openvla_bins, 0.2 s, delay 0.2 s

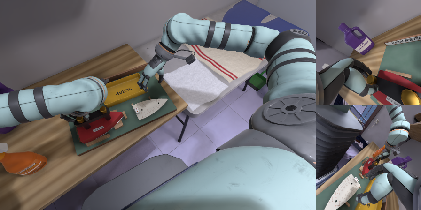R -19 -75 557, -3 51 86, -84 46 -30, 51, tips 13 8 104, 18 71 105, 4 71 105. L -271 45 524, -3 52 86, 100 7 -1, 30, tips 13 -18 104, 18 -61 106, 3 -61 105. Base. Camera 619, 3 -51 -86

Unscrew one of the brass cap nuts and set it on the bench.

128 128 128 128 128 128 160 128 128 128 128 128 128 128 128 128 128 128 128 128 124 121 51 128 127 128 128 131 128 128 128 128 128 128 128
